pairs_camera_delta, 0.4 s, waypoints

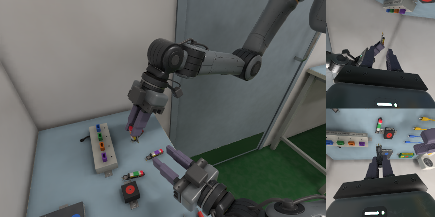R -79 55 500, -41 88 26, 65 47 -60, 16. L 3 120 458, -70 -44 56, -71 51 -49, 36. Base. Camera 547, 2 -79 -61

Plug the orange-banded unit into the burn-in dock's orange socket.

R: position x=-123 y=-2 z=+92 rotation rx=-3.3 ry=+10.7 rz=+14.0 grip=-15 | L: position x=+10 y=+5 z=-8 rotation rx=+0.1 ry=+0.0 rz=+0.3 | base forward=+0 left=+0 turn_left=+0.0
